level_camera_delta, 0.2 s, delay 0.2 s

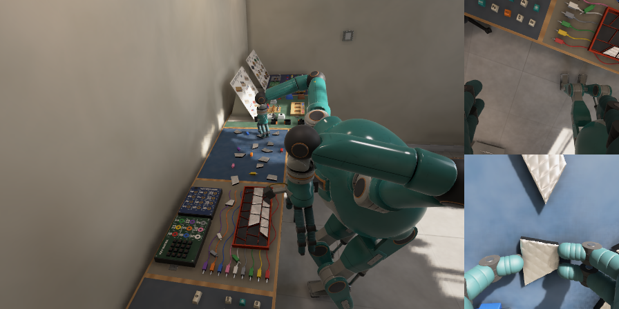R 121 779 1474, 1 100 -1, 28 -2 -96, 33, tips 0 -27 129, 12 24 130, -12 23 131. L 121 520 500, 0 100 0, -9 0 100, 126, tips 0 75 145, 12 -74 147, -12 -74 147. Base. Camera 786, -4 52 85, 100 8 0

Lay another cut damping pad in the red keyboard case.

R500492497500503500484t500504499i500497499m500497499 L500500500
